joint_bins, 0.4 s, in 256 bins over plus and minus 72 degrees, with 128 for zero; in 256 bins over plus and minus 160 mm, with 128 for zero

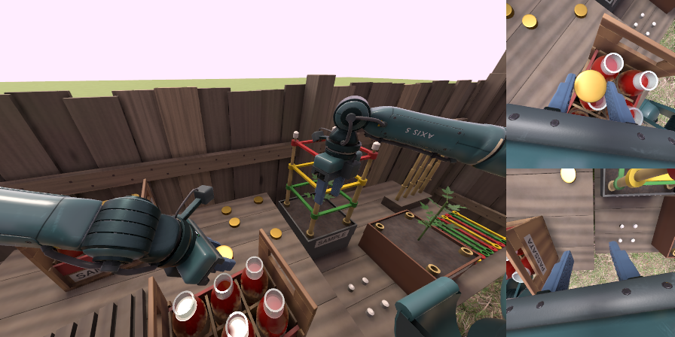R joints 120 73 -104 116 -76 99 31, 379 -329 282, 0 1 -100, 20 -98 -1, 54. L joints 119 25 -114 130 -102 39 47, 340 -38 229, 23 -50 -84, -92 -40 -1, 45. Torso joints 412. Base. Camera 115 -30 565, 82 -29 -50, -33 -94 0

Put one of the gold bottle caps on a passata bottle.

128 128 128 128 128 128 128 126 131 121 139 135 145 123 104 80 128 128 128 128
